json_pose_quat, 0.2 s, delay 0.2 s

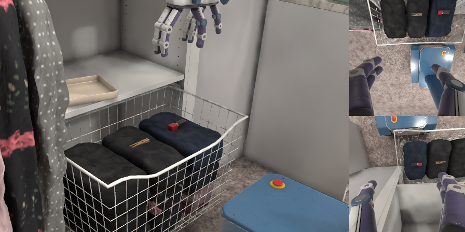R 522 -10 565, 0 -1 -100, 0 100 -1, 126, tips 0 -75 146, 12 74 147, -12 74 147. L 349 293 623, 0 2 -100, -8 -100 -2, 106, tips 0 62 146, 12 -61 147, -12 -61 147. Camera -292 1040 915, 59 -68 -44, -73 -68 6
{"right": {"position": [0.522, -0.010, 0.565], "rotation": [0.001, -0.002, -1.000, 0.003], "gripper": 0.126, "thumb": [0.000, -0.075, 0.146], "index": [0.012, 0.074, 0.147], "middle": [-0.012, 0.074, 0.147]}, "left": {"position": [0.349, 0.293, 0.623], "rotation": [0.010, -0.999, 0.042, 0.000], "gripper": 0.106, "thumb": [0.000, 0.062, 0.146], "index": [0.012, -0.061, 0.147], "middle": [-0.012, -0.061, 0.147]}}

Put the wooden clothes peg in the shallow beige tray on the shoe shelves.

{"right": {"position": [0.522, -0.035, 0.598], "rotation": [0.002, -0.002, -1.000, 0.004]}, "left": {"position": [0.382, 0.280, 0.613], "rotation": [0.055, -0.983, 0.176, 0.007], "gripper": 0.078, "thumb": [0.000, 0.052, 0.146], "index": [0.012, -0.041, 0.143], "middle": [-0.012, -0.041, 0.143]}}
